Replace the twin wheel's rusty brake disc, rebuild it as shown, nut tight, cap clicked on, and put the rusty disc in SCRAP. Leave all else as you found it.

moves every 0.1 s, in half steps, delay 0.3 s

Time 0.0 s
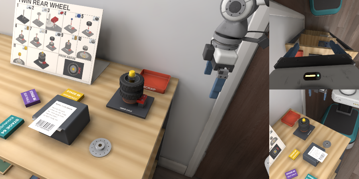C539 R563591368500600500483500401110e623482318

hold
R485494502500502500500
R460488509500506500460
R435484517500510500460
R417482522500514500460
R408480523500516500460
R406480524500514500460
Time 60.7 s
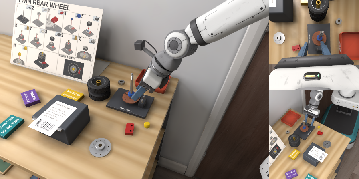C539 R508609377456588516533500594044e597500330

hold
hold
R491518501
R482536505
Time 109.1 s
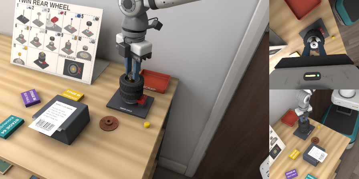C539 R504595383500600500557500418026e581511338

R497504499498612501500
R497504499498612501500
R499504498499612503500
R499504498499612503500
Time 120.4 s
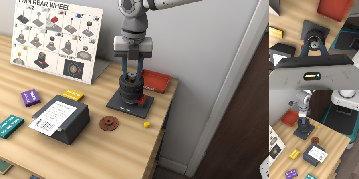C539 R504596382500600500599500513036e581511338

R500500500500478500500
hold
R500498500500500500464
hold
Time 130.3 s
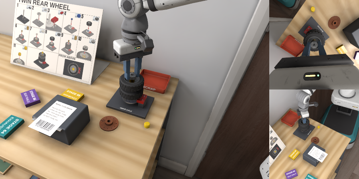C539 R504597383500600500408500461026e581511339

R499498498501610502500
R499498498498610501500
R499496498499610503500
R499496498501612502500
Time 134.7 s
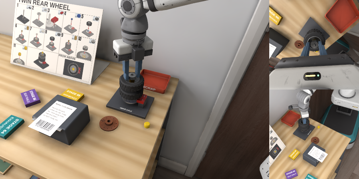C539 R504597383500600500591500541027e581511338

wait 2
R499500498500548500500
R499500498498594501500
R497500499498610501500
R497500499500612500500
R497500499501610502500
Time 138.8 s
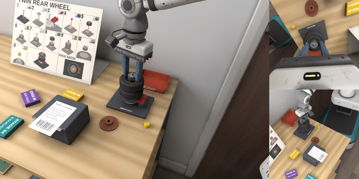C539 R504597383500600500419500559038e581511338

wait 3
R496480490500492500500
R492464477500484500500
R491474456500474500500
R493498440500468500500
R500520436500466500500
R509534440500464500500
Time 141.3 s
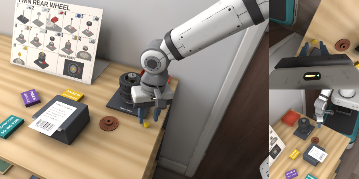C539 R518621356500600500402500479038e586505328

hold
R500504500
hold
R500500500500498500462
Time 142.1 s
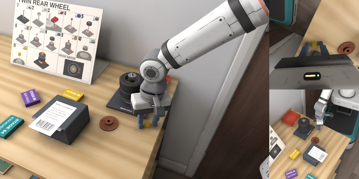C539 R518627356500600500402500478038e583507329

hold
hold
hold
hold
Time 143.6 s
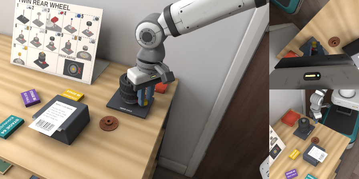C539 R514605364500600500416500446019e589504329

R474456549500466500500
R472466553500466500500
R474486549502470499500
R480504539502478499500
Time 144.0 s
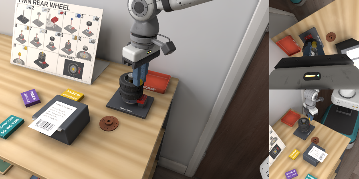C539 R509593373500600500434500425019e588505332

R490508521500488500500
hold
hold
hold
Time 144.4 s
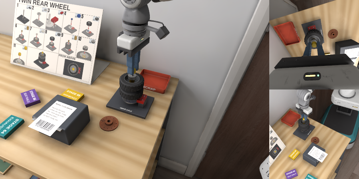C539 R504591383500600500450500414019e583510337

hold
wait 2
R500510500
R500518500
R500514500
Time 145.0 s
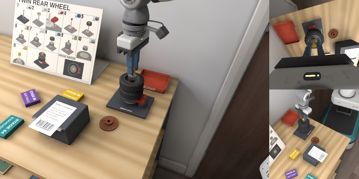C539 R504591383500600500450500413019e582510338

hold
hold
hold
R500508500
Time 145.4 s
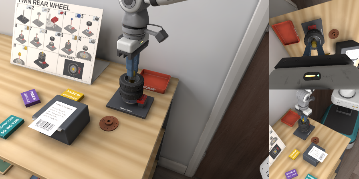C539 R504593383500600500450500413019e582511338

R500514500
R500518500
R500522500
R500522500
R500520500
R500508500
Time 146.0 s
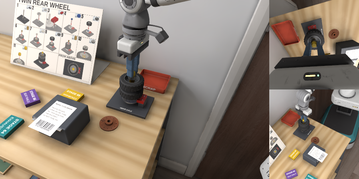C539 R504594383499600500450500413019e582511338

R500496500
R500494500
R500492500
hold
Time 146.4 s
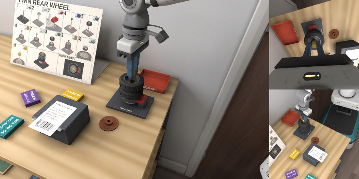C539 R504594383500600500450500413019e582511338

hold
R500492500501500502512
hold
hold
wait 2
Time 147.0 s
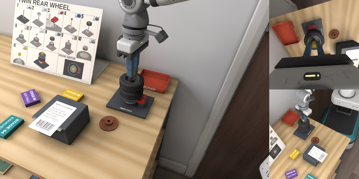C539 R504594383500600500450500413019e582511338

hold
R497472495501506502513
R491448486504514502500
R477462460506522506500
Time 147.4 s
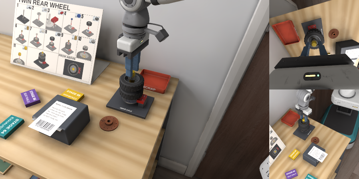C539 R504593383500600500450500413031e582510338

R459500439507530507500
R456538433510534508500
R460564440510534508500
R466578450509534511500
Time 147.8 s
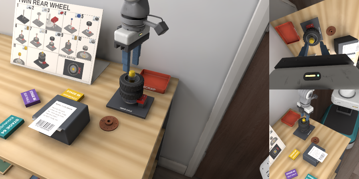C539 R501586379497600503442501419044e584508335

R469584455509534511500
R473586461510534508500
R476586466510532508500
R481574474508528509500
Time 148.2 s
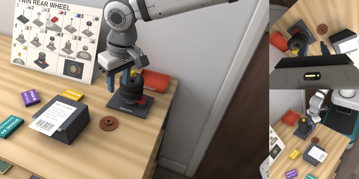C539 R492598366493599512423502437044e579510328

R488556481505522508500
R494532490502512503500
hold
hold
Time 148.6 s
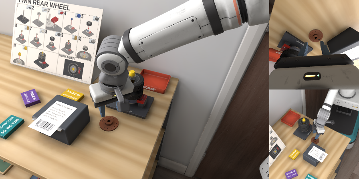C539 R487616358491597521410501457044e571515325

hold
R500512504
R498524508
R497526507
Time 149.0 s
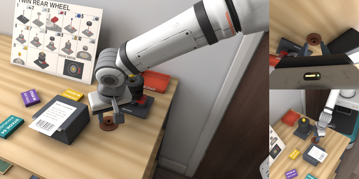C539 R486620357491597522408500462044e570516324

R498520504
hold
R501504502
hold
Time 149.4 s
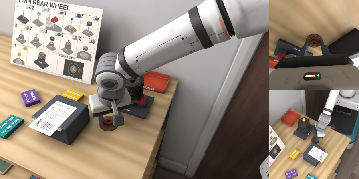C539 R486624358491597522408500462044e568518325

R500500500501500502460
R500500500501500502460
R500498500500500500460
R500498500500500500460
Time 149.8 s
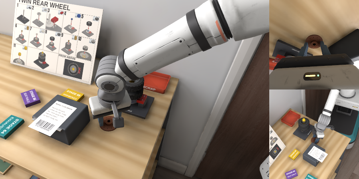C539 R486626359491597522408500462044e567518325

hold
hold
hold
hold
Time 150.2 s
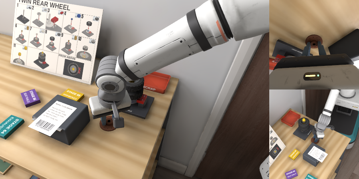C539 R486625359490597523408500462025e567518325

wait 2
R500472500
R500442500
R506416501500502500500
R512404504500504500500
R526400512500504500500
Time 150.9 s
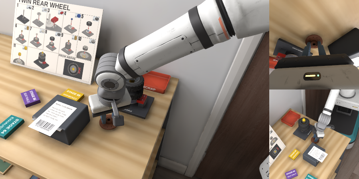C539 R486622359490597523408500462025e568518325

R542404518499504498500
R555414527499506498500
R561426537500506500500
R569440549500504500500
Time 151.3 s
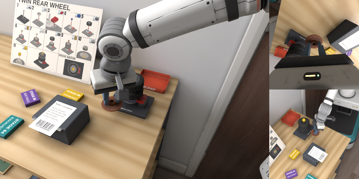C539 R490601360491597523407500464025e577510324

R573452556502504499500
R572468565502506499500
R569484575500506500500
R562502584499504498500
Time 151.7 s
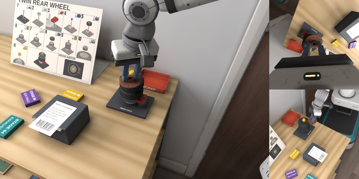C539 R504586369492597523405499467025e590502324

R556516585502504499500
R545534585502506499500
R536546584500506500500
R525560581500506500500
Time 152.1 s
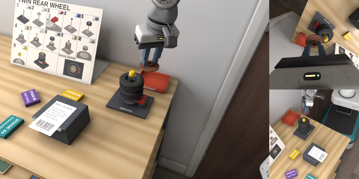C539 R519584386493597523404500471025e599499327

R518568574
R510578565502504499500
R505582553502506499500
R500574538
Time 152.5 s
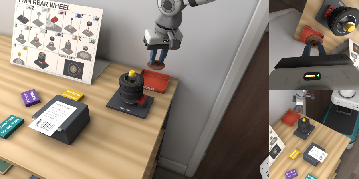C539 R526596404494597523403500475025e598501336

R498558523501502502500
R498530511
R499508503
hold
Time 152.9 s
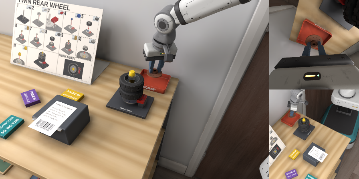C539 R527612414495597523402500478025e591508346

hold
R500524500
R500546500
R498548501
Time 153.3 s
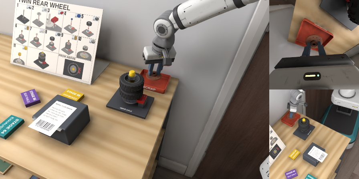C539 R527615415494597524402500478025e590510348

R500532500
R502516499
hold
hold
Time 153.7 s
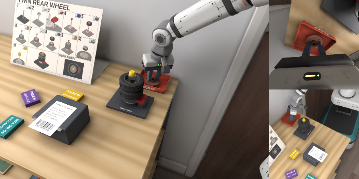C539 R527623415495597524402500478025e587513350

R500500500500500500512
R500498500
hold
hold
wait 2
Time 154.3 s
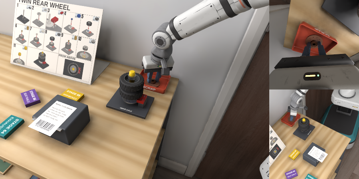C539 R527624415495597524402500478025e587513351

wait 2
R501474494
R506444487500500500533
R515422479
R523414476
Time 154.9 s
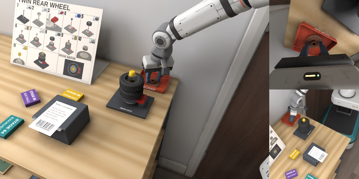C539 R527624415494597524402500478037e587513351

R529412475
R532416475
R528432480
R521450484
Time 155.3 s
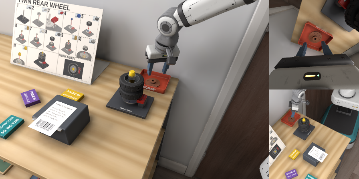C539 R530609411494597524402500478056e594506344

R512474493
R503492498
hold
hold
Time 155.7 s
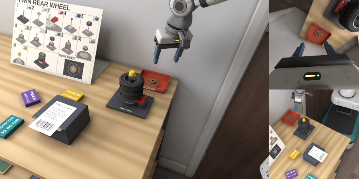C539 R535594406494597524402500478070e603500336

hold
hold
hold
hold
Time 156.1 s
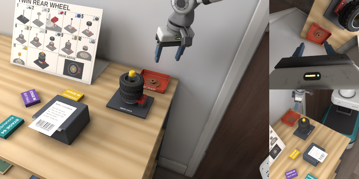C539 R536593406494597524402500478070e603499336

hold
hold
hold
hold
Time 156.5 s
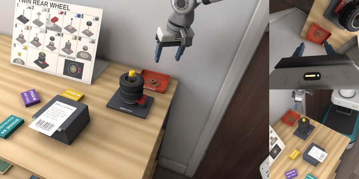C539 R536593406494597524402500478070e603499336

hold
hold
hold
hold
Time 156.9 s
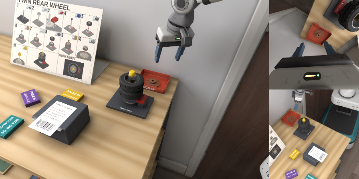C539 R536593406494597524402500478070e603499336

done
